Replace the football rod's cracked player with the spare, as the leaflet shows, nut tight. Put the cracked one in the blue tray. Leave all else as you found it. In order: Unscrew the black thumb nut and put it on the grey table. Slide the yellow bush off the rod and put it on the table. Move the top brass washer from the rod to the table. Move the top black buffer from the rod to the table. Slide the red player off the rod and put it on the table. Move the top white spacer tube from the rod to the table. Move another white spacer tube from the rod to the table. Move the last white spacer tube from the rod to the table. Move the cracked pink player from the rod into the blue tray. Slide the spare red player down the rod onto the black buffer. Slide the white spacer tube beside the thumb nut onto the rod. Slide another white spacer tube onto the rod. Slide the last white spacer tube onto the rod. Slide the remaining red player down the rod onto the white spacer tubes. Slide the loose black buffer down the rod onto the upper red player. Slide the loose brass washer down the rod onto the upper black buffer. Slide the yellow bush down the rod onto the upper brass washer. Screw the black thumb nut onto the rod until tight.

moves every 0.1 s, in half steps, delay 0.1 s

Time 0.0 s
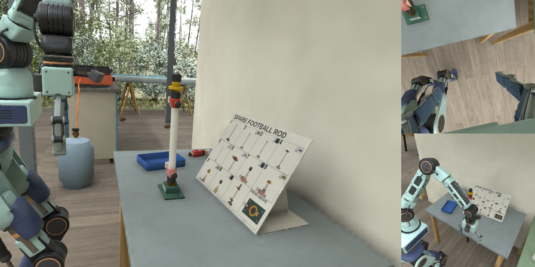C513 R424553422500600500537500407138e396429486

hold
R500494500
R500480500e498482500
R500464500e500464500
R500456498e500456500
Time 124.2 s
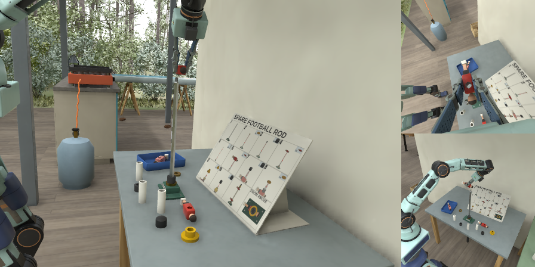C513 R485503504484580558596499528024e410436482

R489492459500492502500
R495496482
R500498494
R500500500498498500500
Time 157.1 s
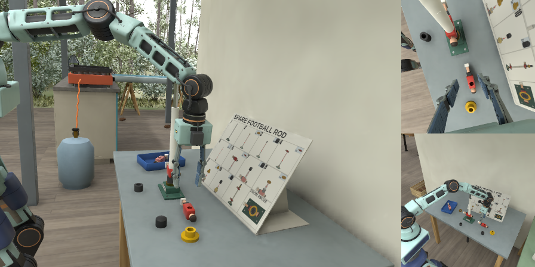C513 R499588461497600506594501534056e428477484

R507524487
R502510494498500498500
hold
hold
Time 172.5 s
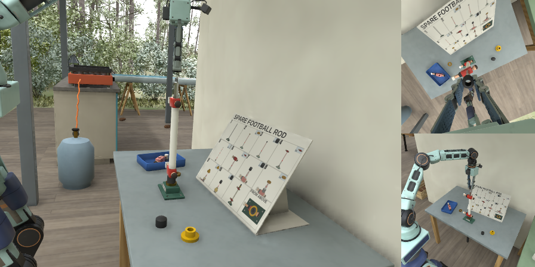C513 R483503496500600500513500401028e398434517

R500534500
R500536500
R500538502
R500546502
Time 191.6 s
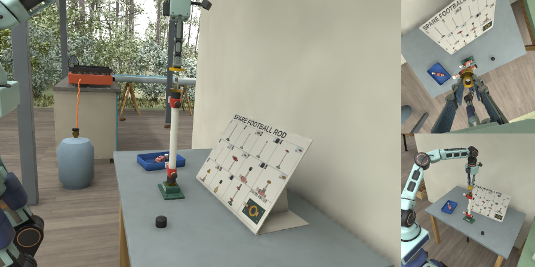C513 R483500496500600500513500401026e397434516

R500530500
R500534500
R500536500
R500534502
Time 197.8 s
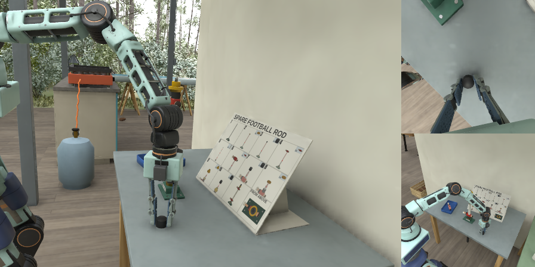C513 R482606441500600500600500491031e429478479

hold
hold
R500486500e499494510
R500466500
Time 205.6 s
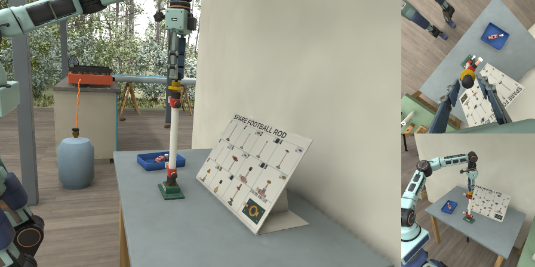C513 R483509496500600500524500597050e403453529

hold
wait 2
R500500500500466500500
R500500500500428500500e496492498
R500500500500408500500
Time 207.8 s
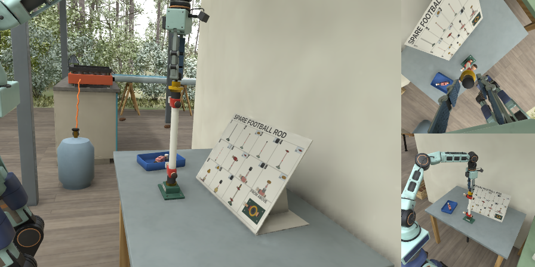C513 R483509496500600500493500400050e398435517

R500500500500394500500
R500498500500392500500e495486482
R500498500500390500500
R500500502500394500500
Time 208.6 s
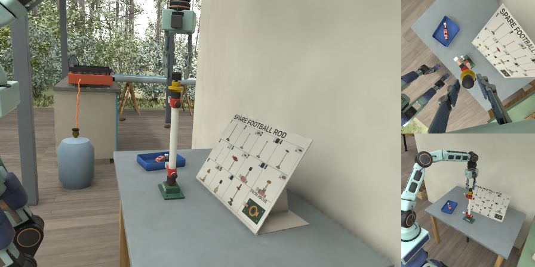C513 R483509496500600500600500501049e396428507

R500498500500440500500
R500500500500470500500
hold
R500500500500498500500
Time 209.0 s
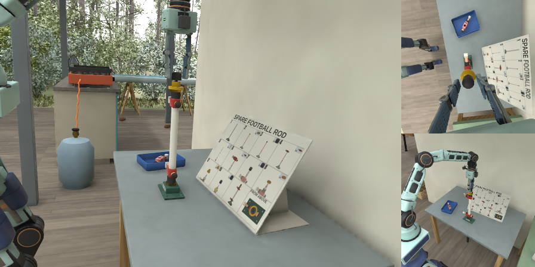C513 R483509496500600500589500546043e396427504

hold
hold
hold
R500500500500536500500
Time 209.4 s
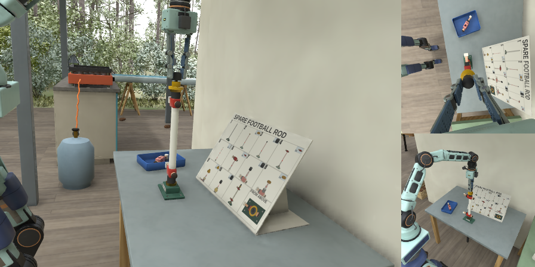C513 R483509496500600500588500547031e396427504

R500500500500572500500e501508520
R500500500500592500500
R500500500500604500500
R500500500500608500500e502516526
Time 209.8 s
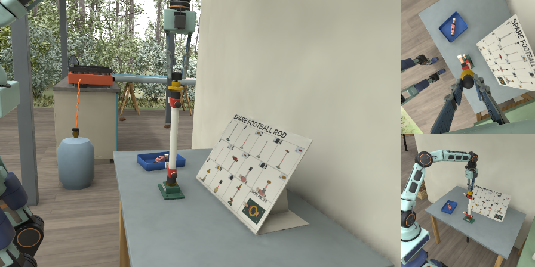C513 R483509496500600500600500504031e396428507

R500500500500606500500
R500500500500608500500
R500500500500608500500
R500500500500608500500e506520526
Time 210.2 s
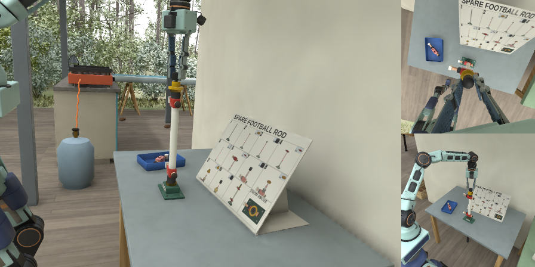C513 R483509496500600500571500429031e397431512

R500500500500608500500
R500500500500608500500
R500500500500606500500e506520522
R500500500500608500500
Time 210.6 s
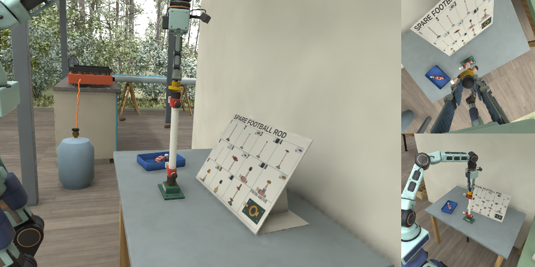C513 R483509496500600500497500400031e398435517

R500500502500608500500
R500500502500608500500e505522520
R500500502500608500500
R500500502500608500500e505524518
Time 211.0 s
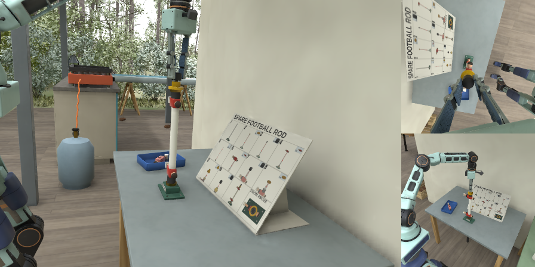C513 R483509496500600500424500434031e399440521

R500500502500606500500
R500500502500608500500
R500500502500608500500e505522516
R500498502500608500500
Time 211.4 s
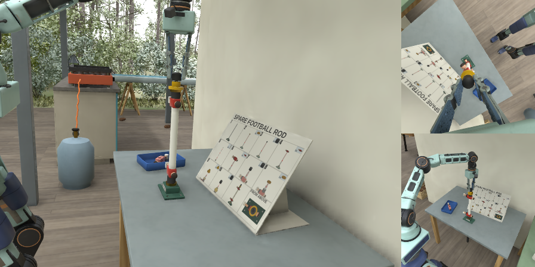C513 R483509496500600500401500511031e400444524

R500498502500608500500e505522512
R500498502500608498500
R500498502500608500500e507522510
R500498502500608500500
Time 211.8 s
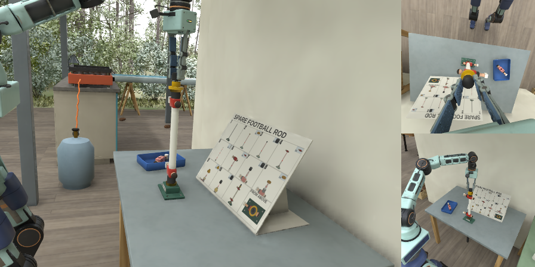C513 R483509496500600500440500580031e402449527

R500498502500602498500
R500498502500584500500e504516506
R500498502500560500519
R500498502500532500500
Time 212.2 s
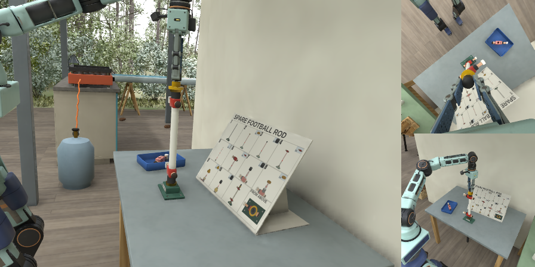C513 R483509496500600500511500599031e403453529

R500500500
hold
hold
hold
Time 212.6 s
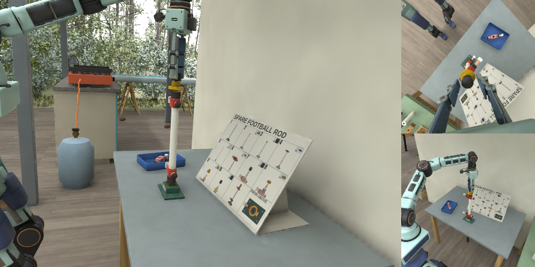C513 R483509496500600500525500597050e403454529

R500500500500464500500
R500500500500428500500e496490498
R500500498500408500500
R500500500500398500500
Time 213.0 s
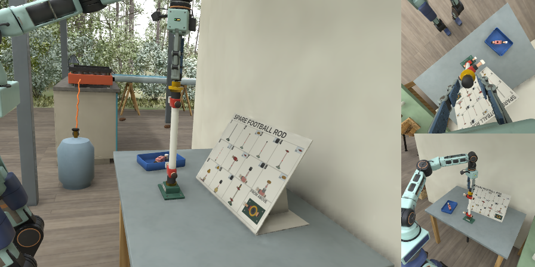C513 R483509496500600500498500600050e403452529

R500500500500392500500e491482493
R500498500500392500500
R500500500500392500500e493482492
R500500500500392500500
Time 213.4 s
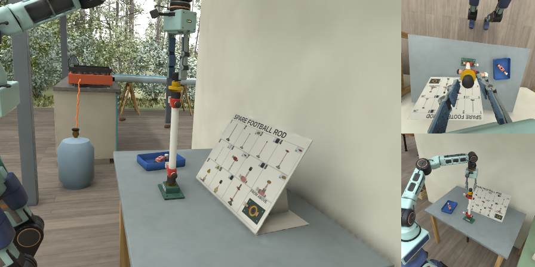C513 R483509496500600500427500568050e402448527

R500500500500392500500
R500498500500394500500e493480488
R500500500500394500500
R498502500500392500500
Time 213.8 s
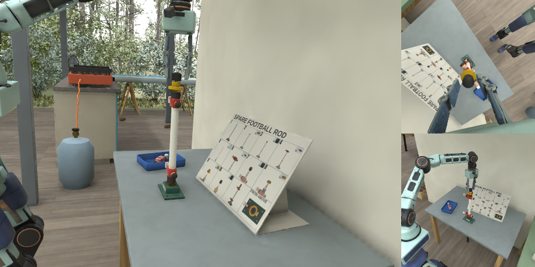C513 R483509496500600500400500493050e400443524

R500500498500394500500e493480484
R500498500500392500500
R500500502500392500500e495482484
R500500500500394500500
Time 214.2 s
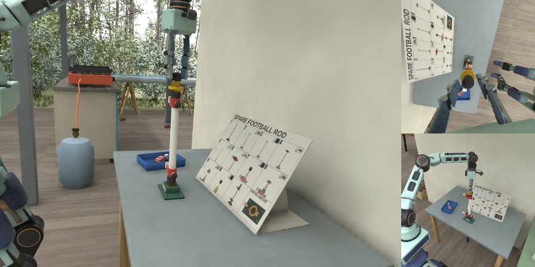C513 R483509496500600500438500422050e399439520

R500500498500392500500
R500498500500392500500e495482480
R500500500500394500500
R500500500500392500500
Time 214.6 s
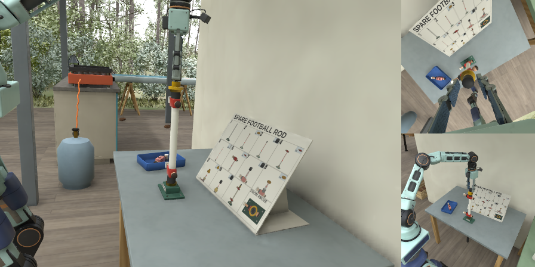C513 R483509496500600500514500401050e398434516

R500500500500392500500e497482480
R500500500500394500500
R500500502500394500500
R500498500500394500500e497488480
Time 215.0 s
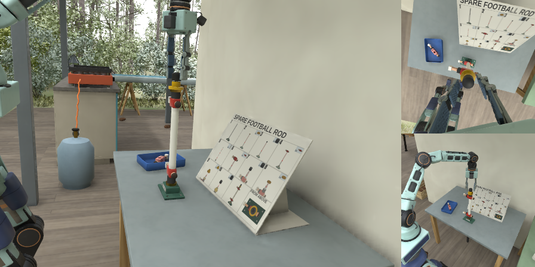C513 R483509496500600500582500443050e397431511

R500500500500392500500
R500500500500396500469
R500500500500418500500
R500500500500442500500
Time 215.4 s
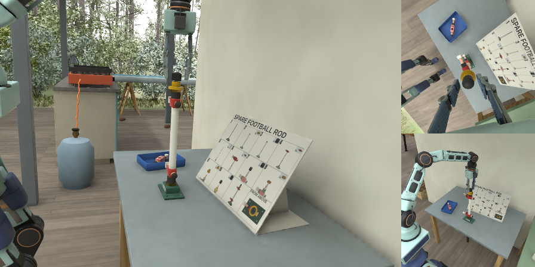C513 R483509496500600500598500521050e397428506

R500500500500470500500
hold
hold
R500500500500500500500
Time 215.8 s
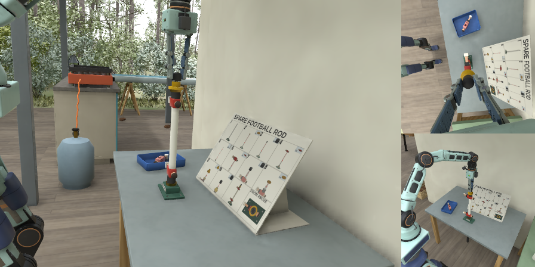C513 R483509496500600500589500546031e397427504

hold
hold
R500500500500536500500e499506514
R500500500500572500500
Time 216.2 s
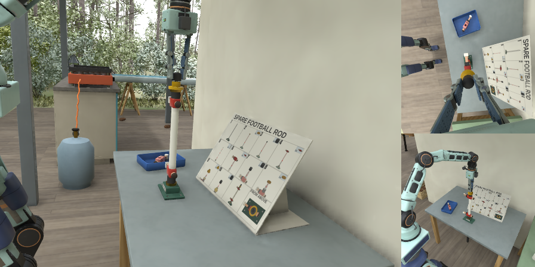C513 R483509496500600500590500543030e397427504

R500500500500592500500
R500500500500602500500e500512524
R500500500500606500500
R500500500500608500500
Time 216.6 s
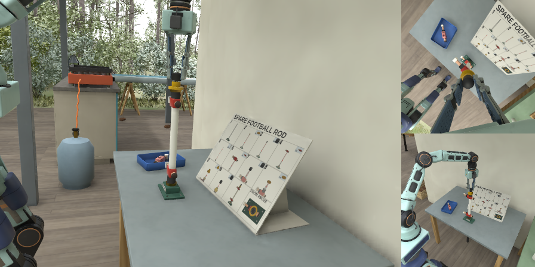C513 R483509496500600500596500473030e397429509

R500500500500608500500e500516526
R500500500498606500500
R500500500498606500500
R500500500500608500500e502518524
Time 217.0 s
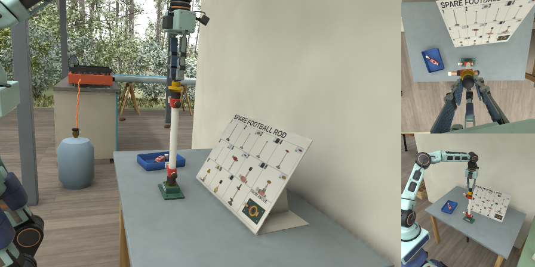C513 R483509496500600500546500411030e398432514

R500500500500608500500
R500500500500608500500
R500498500500606500500e504522522
R500498502500606500500
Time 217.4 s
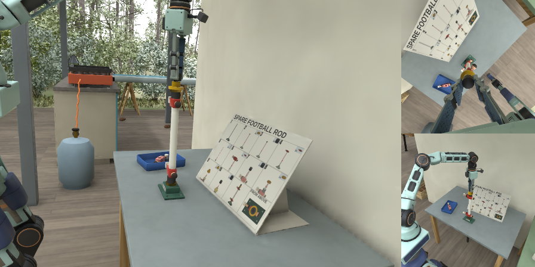C513 R483509496500600500466500406030e398436518

R500498502500608500500
R500498502500608500500e505522520
R500498502500608500500
R500498502500608500500
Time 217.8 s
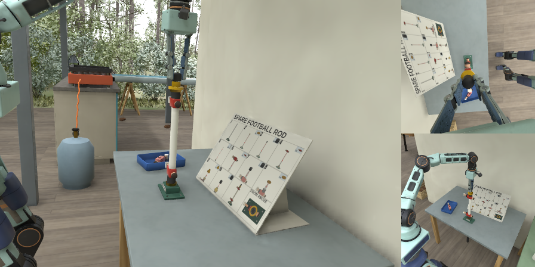C513 R483510496500600500408500460030e399441523

R500498502500608500500e507524514
R500498502500608500500
R500498502500608500500
R500498502500606500500e509522511
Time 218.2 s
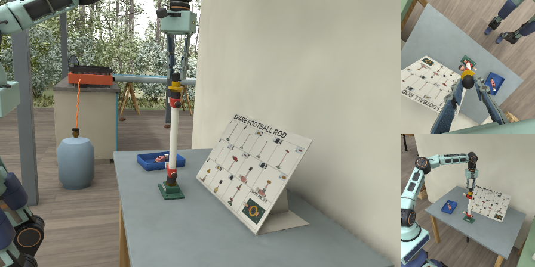C513 R483510496500600500409500541030e400446526

R500498502500606500500
R500498502500608500500
R502498502500610500500e509522507
R502498502502604500500
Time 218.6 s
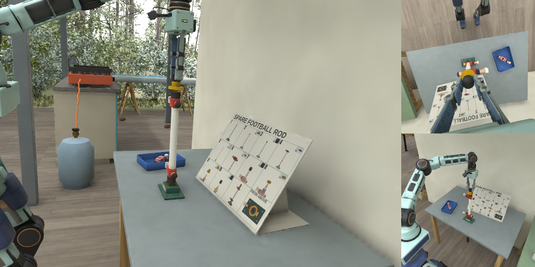C513 R483510496500600500467500595030e402450528

R502498502502582500500
R502498502500558500519e504512504
R502498502500532500500
hold
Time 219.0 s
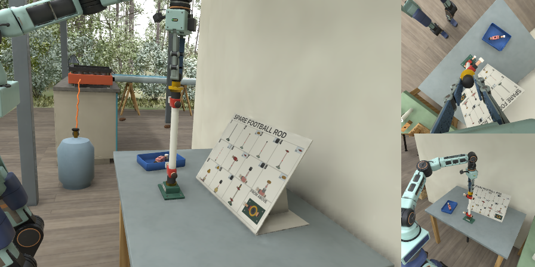C513 R483509496500600499522501597036e403454530

hold
hold
hold
R498500498500466500500
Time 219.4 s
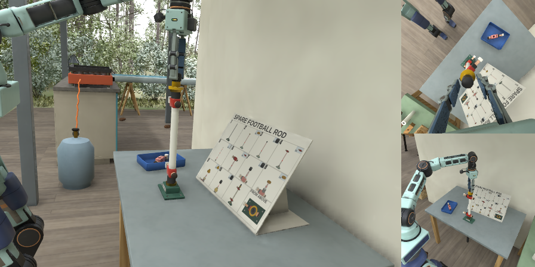C513 R483509496500600500524500597049e403454530

R498500498500428500500e496488496
R500500500500408500500
R502500500500398500500e495484492
R500500500500394500500
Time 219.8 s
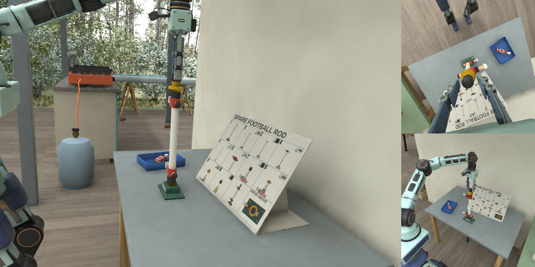C513 R483510496500600500470500595049e402452529

R500500500500392500500
R500500500500392500500e493480490
R500498500500392500500
R500500500500392500500e493482490
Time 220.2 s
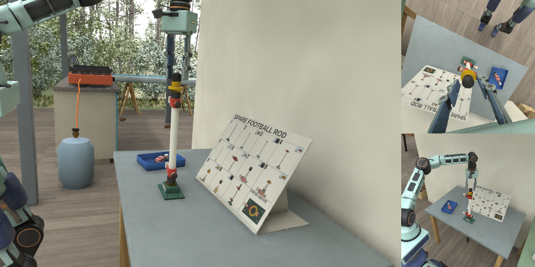C513 R483510496500600500409500542049e401447526

R498500500500394500500
R500500500500394500500
R500498500500392500500e493480486
R500500498500392500500
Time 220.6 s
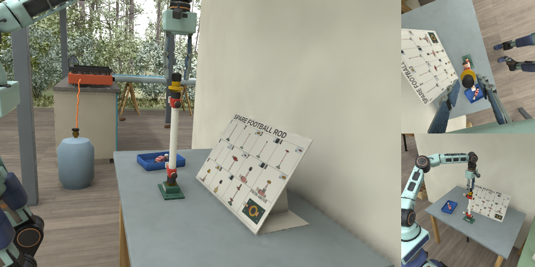C513 R483510496500600500407500463049e400442523

R500502500500392500500
R500498500500392500500e493480484
R500498500500392500500
R500500500500394500500
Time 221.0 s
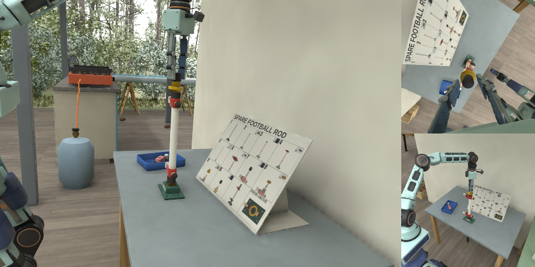C513 R483509496500600500465500406049e399438520

R500500500500394500500e495482482
R500500500500394500500
R500500500500392500500
R500500500500392500500e495484480
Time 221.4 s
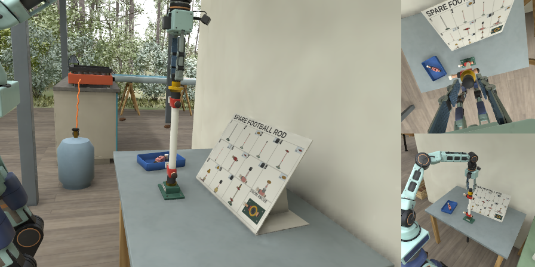C513 R483510496500600500543500410049e398434515

R500500500500392498500
R500500502500392500500
R500498500500394500500e498488478
R500500498500392500500
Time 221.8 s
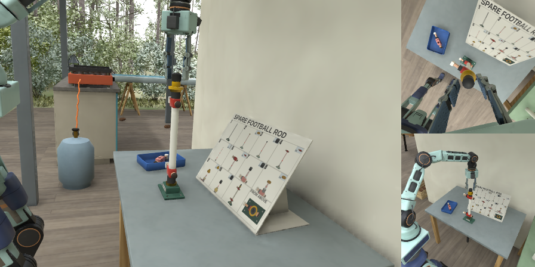C513 R483509496500600500595500470049e397430510

R500500500500394500470
R500500500500416500500
R500500500500440500500
R500500500500470500500
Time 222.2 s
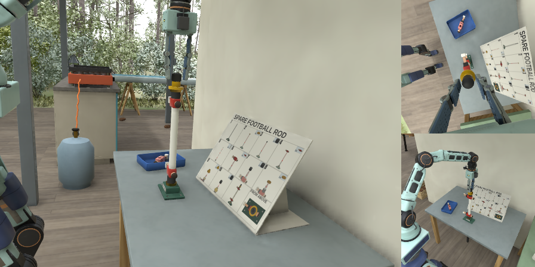C513 R483510496500600500592500539038e397427505

Re498500506
hold
hold
hold
